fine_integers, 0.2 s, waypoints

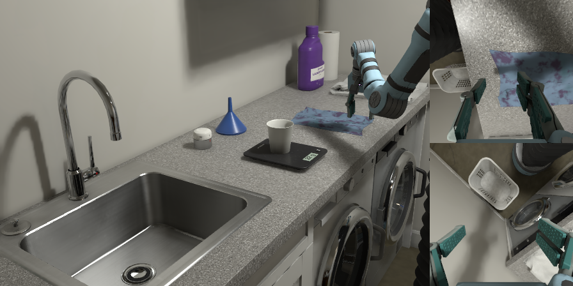R 521 -387 216, 0 0 -100, 0 100 0, 120. L 393 258 71, 19 -13 -97, 69 72 4, 58. Camera -1048 954 580, 92 -12 -36, -14 -99 -5
52110,-38737,21628,-2,-31407,-10,11996,39316,25758,7085,10991,26993,-689,5781

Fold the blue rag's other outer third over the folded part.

52086,-38752,21650,-6,-31413,5,12000,36662,26895,7117,19806,21782,377,5763
